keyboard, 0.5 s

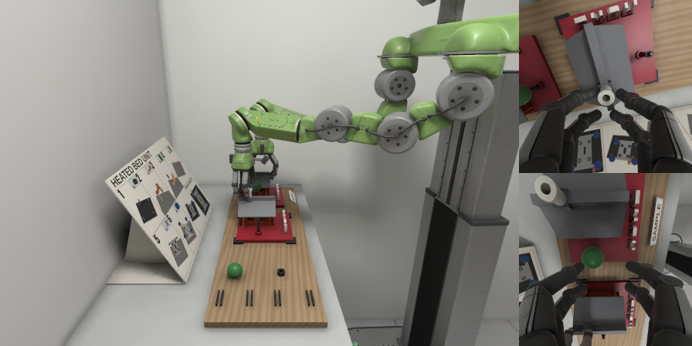R 8 427 1212, 0 100 0, 100 0 -1, 59, tips 18 -38 147, 18 37 147, -18 38 147, -18 -38 147. L -58 435 1058, 1 100 -1, -28 -1 -96, 26, tips 18 22 146, 18 -20 146, -18 -13 146, -18 15 146. Base. Camera 582, 0 33 95, 100 1 0

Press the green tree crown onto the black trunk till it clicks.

L> a1 r35 s23 z2 thumb 0 -1 0 index 0 1 0 middle 0 -1 0
